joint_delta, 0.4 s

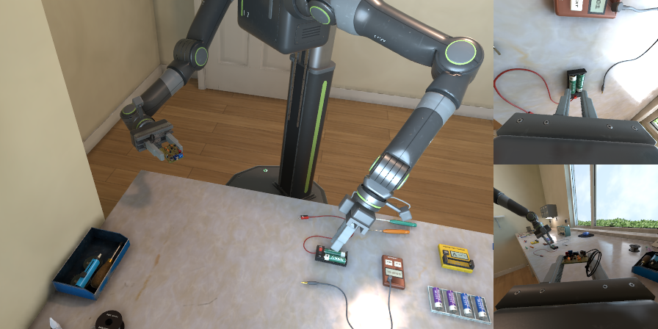R joints 47 -17 28 87 -73 72, 548 217 130, -12 99 0, 99 12 0, 45. L joints -39 77 90 98 -25 -76, 308 630 43, 48 -3 -87, 68 64 35, 19. Torso joints 711. Camera 820 1009 754, -43 -65 -63, -85 53 3

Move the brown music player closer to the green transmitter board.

R500500501499500501490 L439573533358519492521
